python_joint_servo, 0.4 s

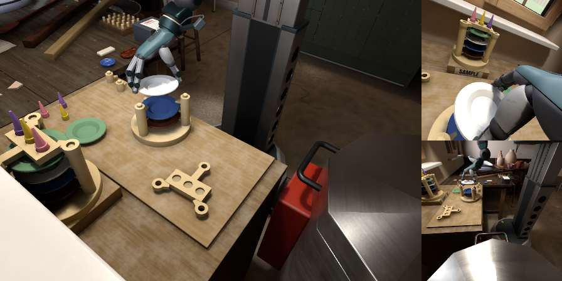R joints 7 66 127 -57 27, 480 -26 879, 18 25 -95, 88 -47 5, 96, tips 15 -17 120, 22 104 125, 4 101 125. Torso joints 835. Camera 912 448 1294, -60 -40 -70, -60 80 5
arm.servo_j([0.130, 1.156, 2.225, -0.989, 0.463])
arm.gripper.move(0.096)
arm.move_thumb(0.015, -0.017, 0.120)
arm.move_index(0.022, 0.104, 0.125)
arm.move_middle(0.004, 0.101, 0.125)
torso.move(0.835)

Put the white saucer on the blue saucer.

arm.servo_j([0.130, 1.253, 2.150, -1.011, 0.463])
arm.gripper.move(0.090)
arm.move_thumb(0.014, -0.012, 0.122)
arm.move_index(0.021, 0.095, 0.128)
arm.move_middle(0.004, 0.096, 0.126)
